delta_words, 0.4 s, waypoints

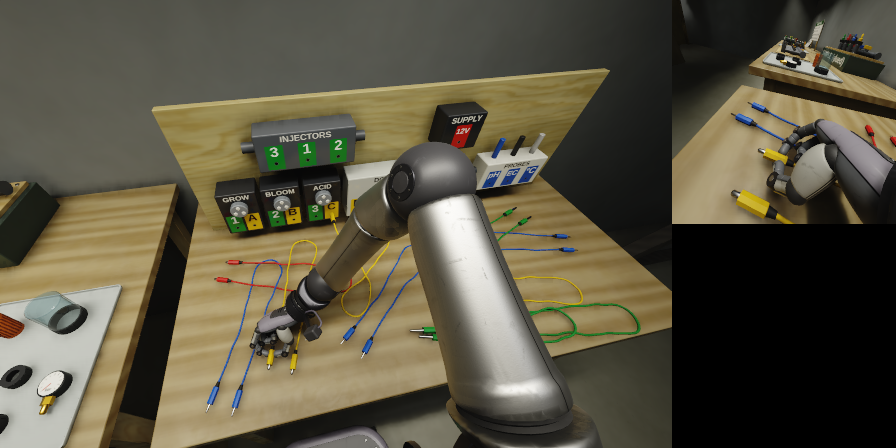R -134 593 169, -9 83 -55, -99 -1 15, 2, tips 14 27 90, 17 47 91, 6 38 53, -9 35 48. Base. Head -12 48. Camera 601, 0 74 67, 100 0 0

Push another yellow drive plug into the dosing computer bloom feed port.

R up 20 tipnear 1 close 2t503519489i502483488m500500501r500501499 B500500500
